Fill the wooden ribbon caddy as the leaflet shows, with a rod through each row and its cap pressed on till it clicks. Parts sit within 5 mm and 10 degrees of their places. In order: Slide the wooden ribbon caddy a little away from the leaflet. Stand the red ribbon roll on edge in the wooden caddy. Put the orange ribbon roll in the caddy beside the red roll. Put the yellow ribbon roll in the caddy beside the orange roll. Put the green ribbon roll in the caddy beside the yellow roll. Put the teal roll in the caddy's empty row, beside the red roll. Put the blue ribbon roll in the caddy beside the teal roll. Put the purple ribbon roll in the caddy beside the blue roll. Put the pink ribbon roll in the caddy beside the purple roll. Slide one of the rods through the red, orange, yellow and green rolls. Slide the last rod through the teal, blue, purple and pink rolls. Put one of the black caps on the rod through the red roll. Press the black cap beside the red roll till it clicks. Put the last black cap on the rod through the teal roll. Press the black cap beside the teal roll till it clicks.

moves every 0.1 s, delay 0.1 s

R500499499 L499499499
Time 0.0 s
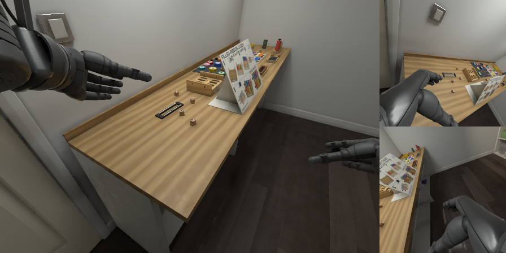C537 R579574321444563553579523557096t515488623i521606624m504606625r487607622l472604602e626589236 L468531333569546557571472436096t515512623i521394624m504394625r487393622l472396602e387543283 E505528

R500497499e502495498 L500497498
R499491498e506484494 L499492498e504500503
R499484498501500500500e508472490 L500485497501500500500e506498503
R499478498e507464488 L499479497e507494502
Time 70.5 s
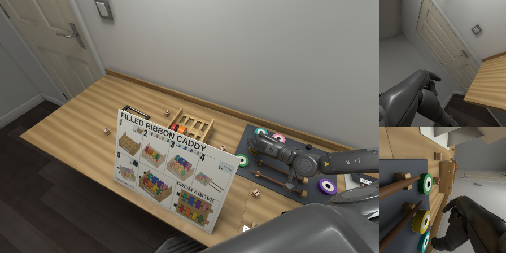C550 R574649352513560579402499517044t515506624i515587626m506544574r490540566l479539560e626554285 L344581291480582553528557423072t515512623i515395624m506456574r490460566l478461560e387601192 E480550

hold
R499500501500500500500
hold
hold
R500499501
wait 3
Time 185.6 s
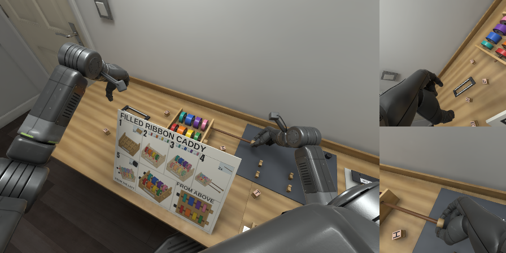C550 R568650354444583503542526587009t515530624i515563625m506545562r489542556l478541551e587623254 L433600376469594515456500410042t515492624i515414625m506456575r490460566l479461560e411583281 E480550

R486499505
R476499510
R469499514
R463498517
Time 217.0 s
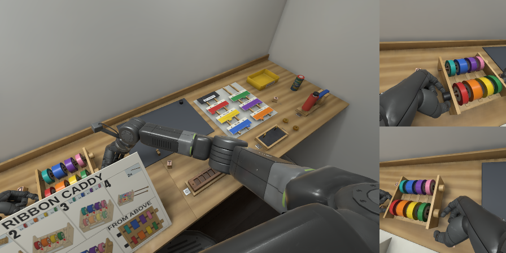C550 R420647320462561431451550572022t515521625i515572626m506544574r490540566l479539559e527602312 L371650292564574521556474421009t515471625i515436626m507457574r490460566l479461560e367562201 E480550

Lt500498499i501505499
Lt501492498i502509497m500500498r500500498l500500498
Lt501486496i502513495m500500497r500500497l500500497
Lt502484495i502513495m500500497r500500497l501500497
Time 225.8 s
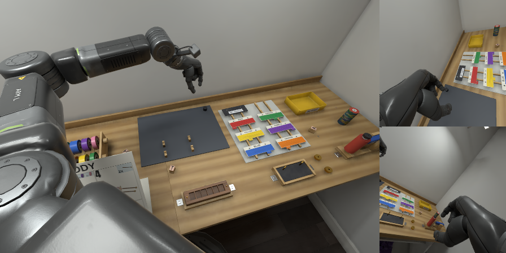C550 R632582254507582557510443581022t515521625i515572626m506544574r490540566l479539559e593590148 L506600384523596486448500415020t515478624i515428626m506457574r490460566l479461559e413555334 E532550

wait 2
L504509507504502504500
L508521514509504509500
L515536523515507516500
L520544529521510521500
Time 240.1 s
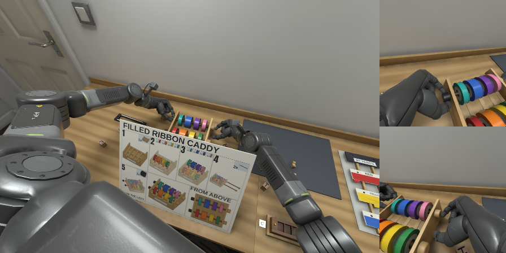C550 R529650367432571520528500596022t515521625i515573625m506544574r490540566l479539559e572607258 L478650390555574462470474408018t515476624i515431626m506455564r490459557l478460552e409575325 E532550

Lm500503506
L499499499t500499500m500501507r500500503
Ri500499500 L491498500m500499504r500500502l500500502
L483497499m500499504r500500502
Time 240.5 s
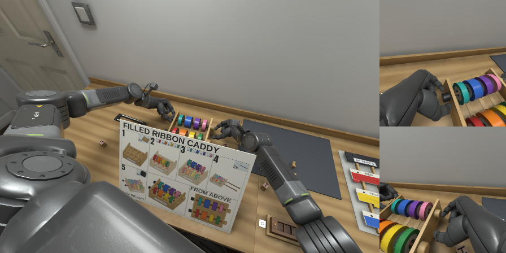C550 R529650367432571520528500596022t515521625i515573626m506544574r490540566l479539559e572607258 L477650390555574462470474408018t516477624i514429626m506457571r490460562l479461556e409575325 E532550

L481495491500499500500r500500502l500500502
L487494482500498500500r500500502
L494494482m500500501r500500502l500500502
L498496490500499500500r500500502
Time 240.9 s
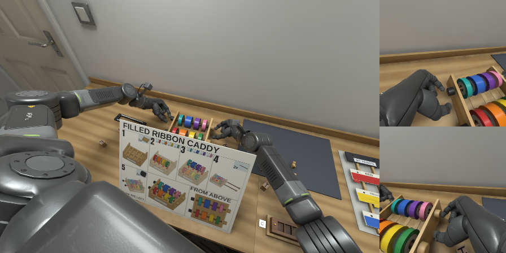C550 R529650367432571520528500596022t515521625i515573625m506544574r490540566l479539559e572607258 L471649386556574462472474408018t516476624i514429626m507457574r490460565l478461559e403571321 E532550

L501498497
hold
hold
R502498499 L502497499
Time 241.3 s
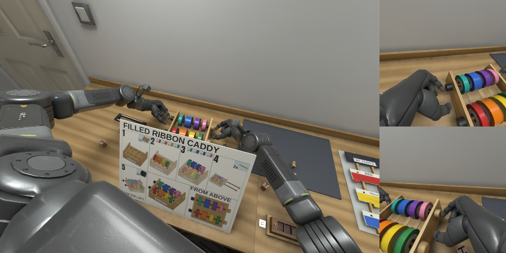C550 R529650367432571520528500596022t515521625i515572625m506544574r490540566l479539559e572607258 L472649386556574462472474407018t516476624i514429626m507457574r490460566l478461559e403571321 E532550

R503498499e504496502 L504496499
Re506494503 L506496499
R500499499 L507498497
R493499499e502495504 L511498493
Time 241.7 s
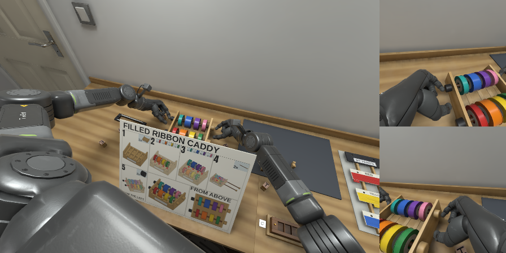C550 R530650367432571520528500596022t515521625i515572626m506544574r490540566l479539559e574606259 L473648386556574462472474407018t516476624i514429626m507457574r490460566l478461559e403571322 E532550

R486499499e500494506 L515497488
R479498499e498493508 L522496484i501500499
R474497499e494494509 L527496481i501502499
R473497499e491496508 L528497483i502504499
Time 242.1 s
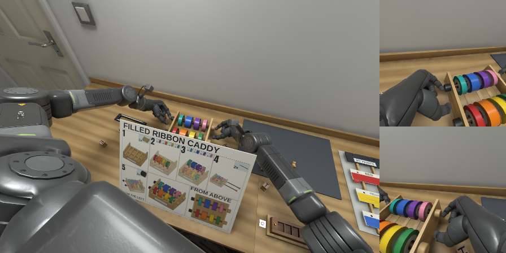C550 R529651368434572521531500595022t515521625i514574625m506544574r490540566l479539559e577604260 L474648384555576465476475406020t516476624i513425625m507457574r490460566l478461559e402569321 E532550

R474497499i502498501e490497507 Li502508500
R501499499500499500500e498500501 L500499501500501500500t499504500i503507500
Ri503496501 Li503508500
Ri503495500 L500500501i504508500
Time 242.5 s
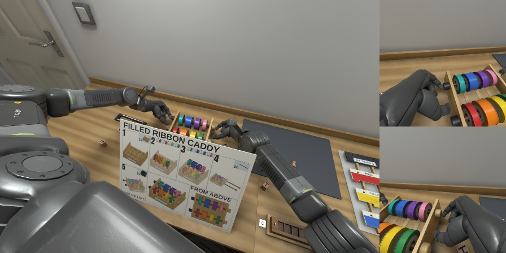C550 R530651368435573523533499594022t515521625i515573626m506544574r490540566l479539559e576604259 L473647384555577467479475406022t515479624i515427625m507457574r490460566l478461559e401568321 E532550

R498499498500498501500i500498500 Lt500501500i501501500
Li500499500
R499497497500498501500 L502500498499502498500
R503497496501496503500 L502501500498505496500t501496500i500504500r500500499
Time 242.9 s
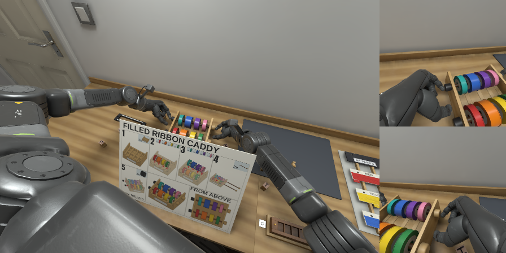C550 R530651368435572522532500595022t515521625i515572626m506544574r490540566l479539559e577603259 L473648384555577466477475406022t515480624i515428625m507457574r490460566l478461559e401568321 E532550

R505496496501496503500i500500499 L502502501498506495500t501490499i501509499m500500497r500500497l501500498
R504497497501497503500 L502501501t501485497i501514497
Lt501486497i502515497m500500497r500500497l501499497
Ri500501500 Lt499506501i499494501m500500502r500500502l500500502
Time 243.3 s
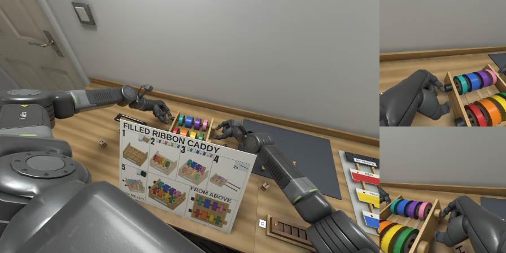C550 R530650367431570520528500596021t515521625i515572625m506544574r490540566l479539559e578603259 L474649385556573462471474408006t516468622i516438623m507457571r490460563l479461558e403571321 E532550

Li498487503r500500502l500500502
hold
R501499499 Lt500504501i499491502m500500501r500500501
hold
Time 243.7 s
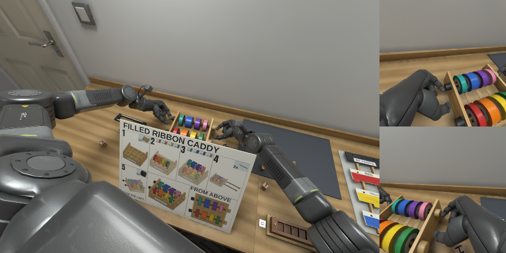C550 R530650367431570520528500596022t515521625i515572625m506544574r490540566l479539559e578603259 L474649385556573462471474408018t515476624i515429626m507457574r490460565l479461559e403571322 E532550

Li500497500
L502499503
L503502512500499501500i500499500
L508503516500498501500
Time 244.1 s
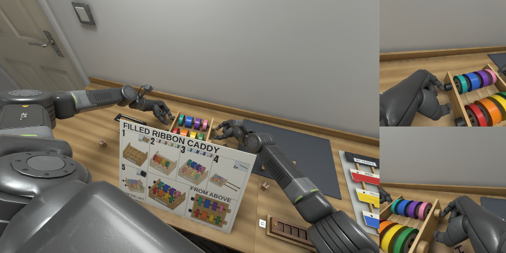C550 R531650367431570520528500596022t515521625i515572625m506544574r490540566l479539559e578603259 L474649386556573462471474408020t515477625i515426626m507457574r490460566l479461559e405572322 E532550

L515503512i500502500
L517501503i500503500
Li500503499
L504498498
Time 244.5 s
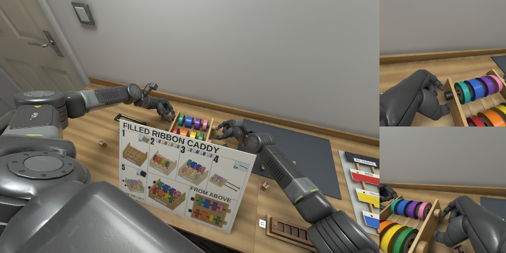C550 R530650367431570520528500596022t515521625i515572625m506544574r490540566l479539559e578603259 L479650390556574462473474408019t515477625i515429626m507457574r490460566l479461559e409575325 E532550

hold
L500499499501500500500
hold
Lt500495500i500504500
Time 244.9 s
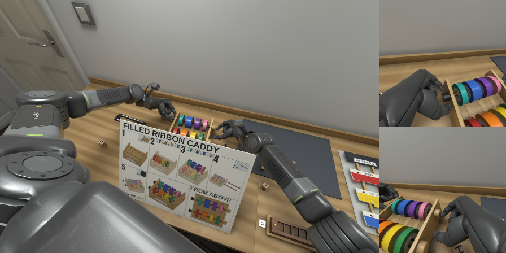C550 R531650367431570520528500596022t515521625i515572625m506544574r490540566l479539559e578603259 L479650390556574463473474407019t515477625i515429625m507457574r490460566l479461559e409575325 E532550

hold
Lt500495500i500504500
Lt500495500i500504500
Lt500495500i500504500
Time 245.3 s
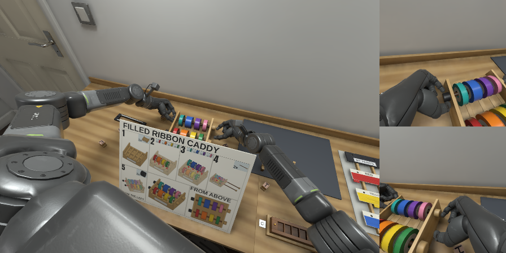C550 R531650367431570520528500596022t515521625i515572625m506544574r490540566l479539559e578603259 L479650390556574463473474407012t515472625i515433625m507457574r490460566l479461559e409575325 E532550

Lt500501500i501504500
Li501504500
Lt500497499i500501500
Lt500491498i500505499
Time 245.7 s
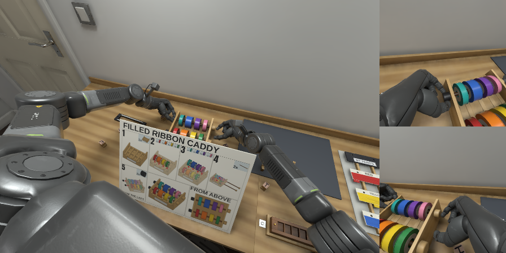C550 R531650367431570520528500596022t515521625i515572625m506544574r490540566l479539559e578603259 L479650390556574463473474407010t515473625i516437625m507457574r490460566l479461559e409575325 E532550

Lt501485497i501509497m500500497r500500497l500500497
Lt501484495i502513495
Lt501485496m500500497r500500497l501500497
L499498499t501485496i502514496m500500497r500500497l501499498
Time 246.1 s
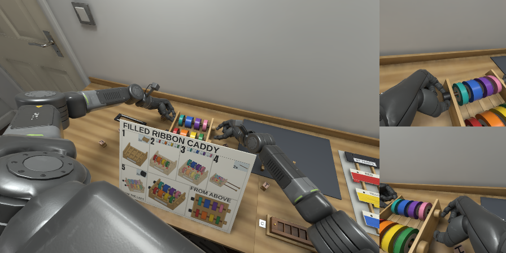C550 R531650367431570520528500596022t515521625i515572625m506544574r490540566l479539559e578603259 L479650390556574463473474407007t515469624i515438625m507457571r491460563l479461556e409575325 E532550

L497498500m500500497l501499498
L496498500i502513496m500500497r500500497l500500498
L497499500m500500497r499500497l500500498
hold
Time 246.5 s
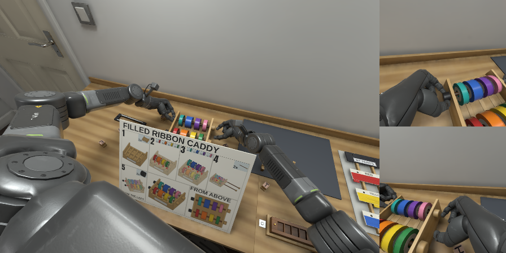C550 R530650367431570520528500596022t515521625i515572625m506544574r490540566l479539559e578603259 L478650390556574463473474407007t515469625i515438625m507456568r491460560l479460554e408575325 E532550

Lm500500497r500499498l500499498
hold
R501498499 Lt500488497i502511497r500499499
R506491496 Lt500495499i501504499m500500501r499500500
R512482493 Lt500501500i500499500r500501501l500501501
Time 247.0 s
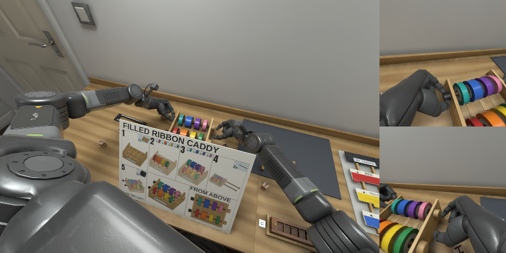C550 R530650367431570520528500596022t515521625i515572625m506544574r490540566l479539559e579603259 L478650390557574463473474407007t516469625i516438625m507456565r490459557l479459552e408575325 E532550

R520468487500499500500 Lt500501500r500501501
R523457481 Lt499502500i499498500
R525450477e539489482 Lt500502500i500498500
R523450475 L499497499t500505500i500495500m500500501r500500501l500500501
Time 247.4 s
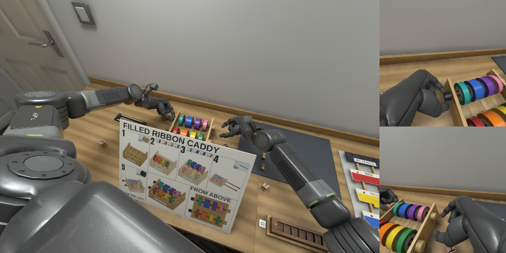C550 R538638362431570519527500596022t515521625i515572625m506544574r490540566l479539559e591601253 L478650390556574463473474407011t516472625i515436625m507456566r490460558l478460553e408575324 E532550

R520457479500500500500 L496489500t500506500i500494500m500500502r500500502l500500503
R515466483 L491479501t499505499r500499504
R508481490500500500500 L482465501m499500506r500500505l500500503
L473457499i500499500m499500506l500500503
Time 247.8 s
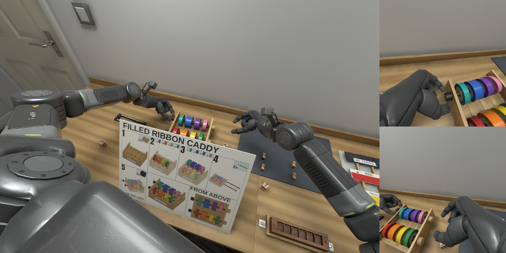C550 R544624355432570520528500596022t515521625i515572625m506544574r490540566l479539559e599598248 L475646391556574463473475407019t515478625i515430625m507456568r490460561l478460556e405571324 E532550

R501497498 L466451496
L466452491m500500502r500500502
L471458490m500500501l501500501
L478468492m500500501l501501501
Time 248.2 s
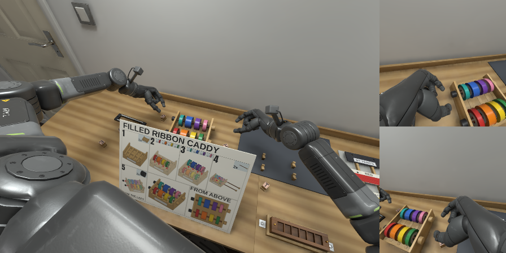C550 R545623355432570520528500596022t515521625i515572625m506544574r490540566l479539559e600597248 L463629389556574463473475407020t515478624i515429626m506457573r490460565l478460558e396560317 E532550

L488481495
hold
Lt500499500
hold
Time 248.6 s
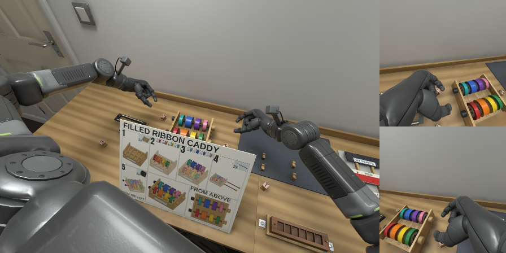C550 R545623355432570520528500596022t515521625i515572625m506544574r490540566l479539559e600597248 L459623388556574463473474407020t515478624i515429626m506457574r490460566l479461559e393558315 E532550

R500499499
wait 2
L500498498
R499499499
hold
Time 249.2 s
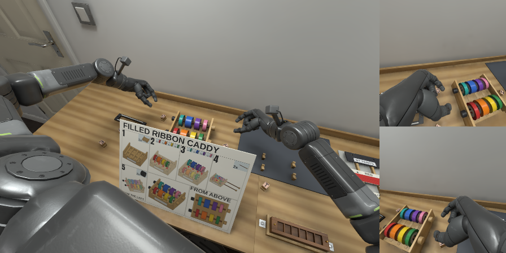C550 R545623355432570520528500596022t515521625i515572625m506544574r490540566l479539559e600598248 L459623388556574463473474407019t515477624i515429626m506457574r490460566l479461559e393558315 E532550

L500499499
hold
hold
hold
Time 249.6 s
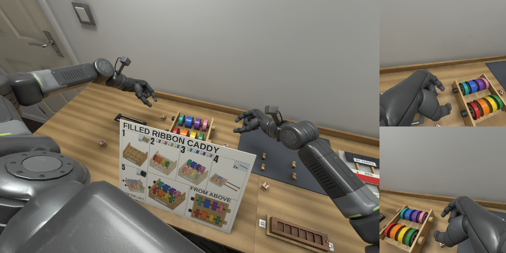C550 R545623355432570520528500596022t515521625i515572625m506544574r490540566l479539559e600598248 L459623388556574463473474407019t515477624i515429626m506457574r490460566l479461559e393558315 E532550

hold
hold
hold
hold
